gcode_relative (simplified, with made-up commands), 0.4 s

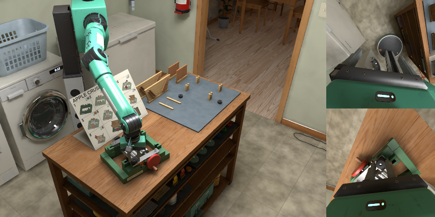R 168 -962 109, 0 1 -100, -99 12 0, 29. L 352 278 429, -1 0 -100, 0 -100 0, 110. Base. Camera 69 -2018 1138, 18 80 -58, 98 -22 0

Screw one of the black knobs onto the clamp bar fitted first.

T1 G91 G1 X0.3 Y0.0 Z-0.2 A0.0 B0.4 C-50.5 S17.2
